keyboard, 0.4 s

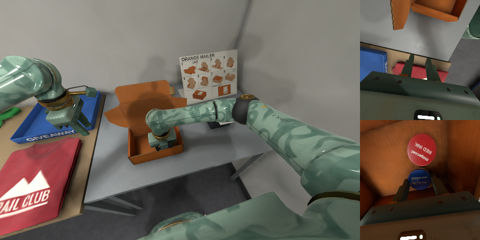R -72 528 277, 2 100 1, 96 -2 26, 54. L -346 354 265, -1 100 0, 28 0 -96, 30. Base. Head -16 49. Camera 549, 0 76 65, 100 0 0

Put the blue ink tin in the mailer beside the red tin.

R> f3 z13
